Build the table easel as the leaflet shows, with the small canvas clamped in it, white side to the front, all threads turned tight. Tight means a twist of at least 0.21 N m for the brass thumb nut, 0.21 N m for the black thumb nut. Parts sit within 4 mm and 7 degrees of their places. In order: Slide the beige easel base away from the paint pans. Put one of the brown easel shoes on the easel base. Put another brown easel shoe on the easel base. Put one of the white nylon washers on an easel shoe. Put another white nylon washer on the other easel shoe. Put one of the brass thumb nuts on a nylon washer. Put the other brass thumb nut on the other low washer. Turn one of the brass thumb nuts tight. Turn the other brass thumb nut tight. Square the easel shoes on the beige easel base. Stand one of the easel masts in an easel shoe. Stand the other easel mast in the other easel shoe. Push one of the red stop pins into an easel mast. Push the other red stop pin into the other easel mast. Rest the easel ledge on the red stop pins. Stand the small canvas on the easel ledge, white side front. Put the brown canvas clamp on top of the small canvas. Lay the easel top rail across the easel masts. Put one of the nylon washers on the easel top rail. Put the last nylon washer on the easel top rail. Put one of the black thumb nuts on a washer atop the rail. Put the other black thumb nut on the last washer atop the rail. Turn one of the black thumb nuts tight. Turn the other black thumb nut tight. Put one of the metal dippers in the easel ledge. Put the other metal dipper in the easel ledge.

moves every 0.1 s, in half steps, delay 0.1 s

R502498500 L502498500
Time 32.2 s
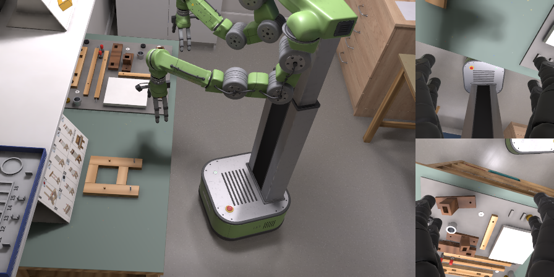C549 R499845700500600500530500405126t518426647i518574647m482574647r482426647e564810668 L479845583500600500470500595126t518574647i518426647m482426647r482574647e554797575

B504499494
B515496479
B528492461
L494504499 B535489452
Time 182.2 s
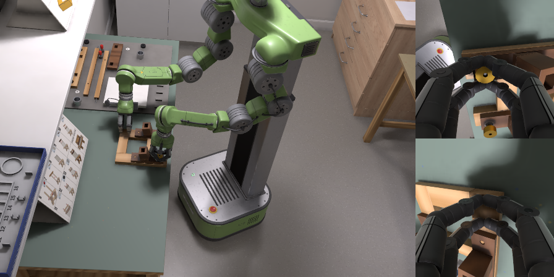C549 R443889586500591459500541591000t518492645i518505644m482505644r482492646e511845646 L484884549491600500401491511000t519504645i518494646m482496645r482507646e563837566

L502498500494564501500
L500498500490596502500
L500498502490608502500t499487493
L500498502492586501500
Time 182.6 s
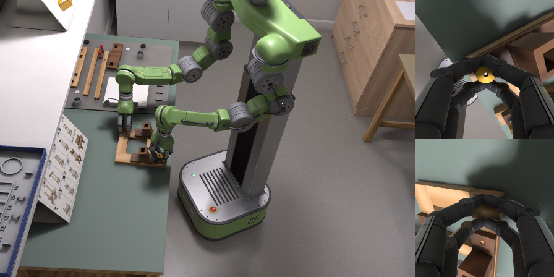C549 R444888586500591459500541591000t518492645i518505644m482505644r482492646e511845646 L484884549491600500418492557000t520503645i518495646m482498644r482505645e564835566

Rt500503499 L502498502496542501500t499491496i500517491m500513493r500483492
L502500502500512500500t499490495i500521489m500515492r500479490
Li500523487m500516491r500478488
Lt499490494r500477488
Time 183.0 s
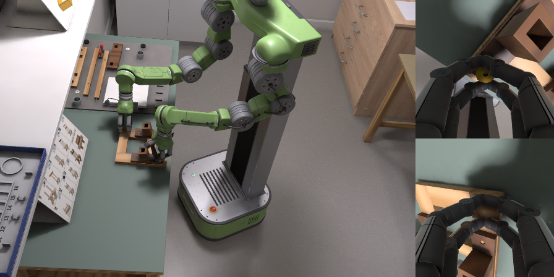C549 R443888586500591459500541591000t518492645i518505644m482505644r482492646e511845646 L484884549491600501438494578000t520501644i518493647m482499644r482508646e564833566

L500500502498512500500
L500500502496536501500e498504500
L502500502494554501500
L502500502494560499500r500476487
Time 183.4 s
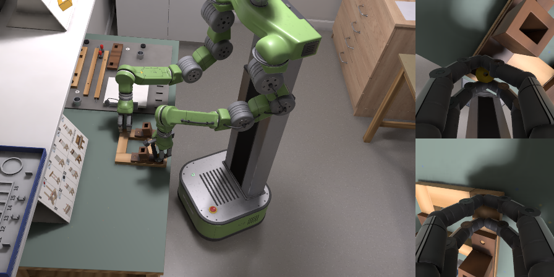C549 R443888586500591459500541591000t518492645i518505644m482506644r482493646e511845646 L484884549491600500451495587000t520499643i518492647m482499644r482509647e564833566

L500500502496548499500
L501500504498524500500
Lt498492496
Li500527486
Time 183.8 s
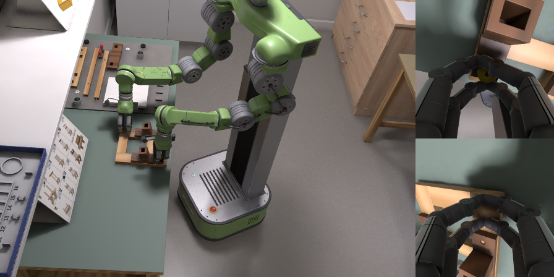C549 R443888586500591459500541591000t518493645i518506644m482506644r482493646e511846646 L484884548491600500475498597000t520498643i518490647m482500644r482506646e564833566

Rr500504498
L501500504500514500500e496508499
Re502500502 L501500504498538500500
Rr500504499 L501500504496554499500r500478488e496502501
L501500504494560499500
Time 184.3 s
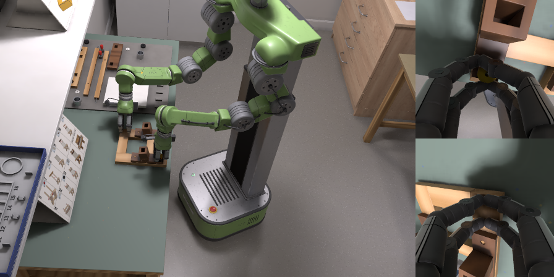C549 R443888586500591459500541591000t518493645i518506644m482506644r482493645e511846646 L484884548491600500487499599000t520497642i518489648m482500643r482507646e564833566

Rm500499500 L501502504496548501500
L501502504498526500500
hold
hold
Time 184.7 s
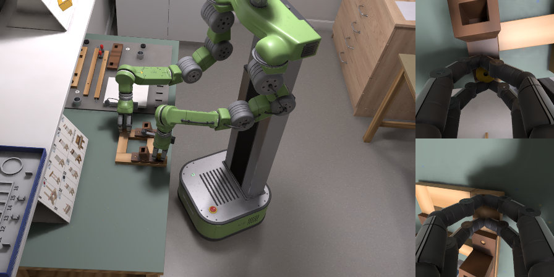C549 R443888586500591459500541591000t518493645i518506644m482506644r482493646e511846646 L484884549491600500519502598000t520499643i518493647m482500643r482509647e564833566

Li500524487
Lt499498498i500517491m500508495r500482491
Lt499509502i500503497m500495501r500496497
Lt499517504i500493499m500485503r500506499
Lt499517504i500491499m500485503r500507499
Lt499517504i500490500m500486503r500506500
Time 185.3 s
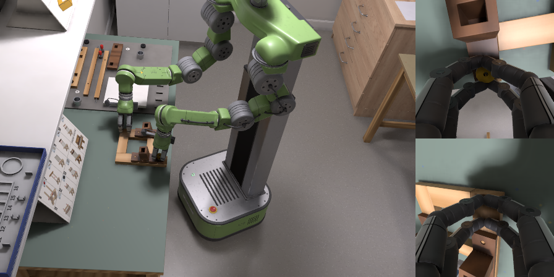C549 R443888586500591459500541591000t518493645i518506644m482506644r482493646e511846646 L484884549491600500519502598000t519503643i518492646m482496644r482510646e564833566

Lt499514503i500494500r500504500
Lt500505501i500498501m500497501
Lt500499500r500501500
hold
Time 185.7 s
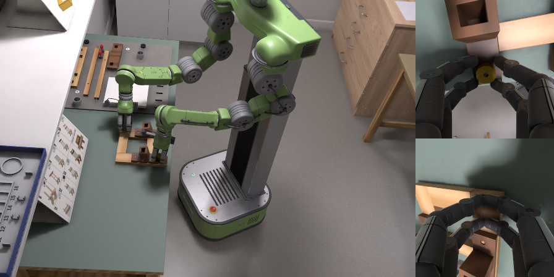C549 R443888586500591459500541591000t518493645i518505644m482506644r482493646e511846646 L484884549491600500519502598021t518520647i518483646m482483647r482517646e564833566

Lt500497500m500501500
Lt500498500
hold
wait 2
L503498504502494500500
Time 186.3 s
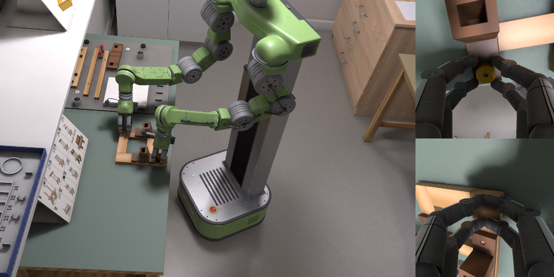C549 R443888586500591459500541591000t518493645i518505644m482506644r482493646e511846646 L484884549491600500519502598017t518516647i518483647m482484647r482517646e564833566

L503498504506456499500
L502500502508416501500
L500500500508396501500
L500500500510392498500
